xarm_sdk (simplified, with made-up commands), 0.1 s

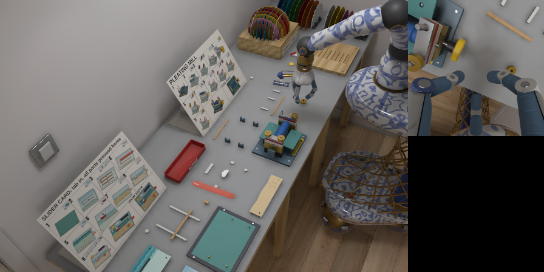R 366 247 139, 0 0 -100, -2 -100 0, 40, tips 0 -28 147, 24 14 147, -24 14 146. Base. Camera -49 1470 1290, 42 -54 -73, -84 -53 -9
arm.set_servo_cartesian([365.6, 247.0, 138.6, -179.9, 0.0, -1.4])
arm.set_gripper_position(239)
arm.move_thumb(0.0, -28.4, 146.9)
arm.move_index(23.9, 14.0, 146.7)
arm.move_middle(-23.8, 14.1, 146.4)
base.move(0.0, 0.0, 0.0)

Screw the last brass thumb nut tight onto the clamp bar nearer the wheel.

arm.set_servo_cartesian([369.0, 227.3, 130.4, -180.1, 0.4, 14.6])
arm.move_index(24.1, 14.0, 146.7)
arm.move_middle(-23.9, 14.1, 146.4)
base.move(0.0, -0.1, 0.0)
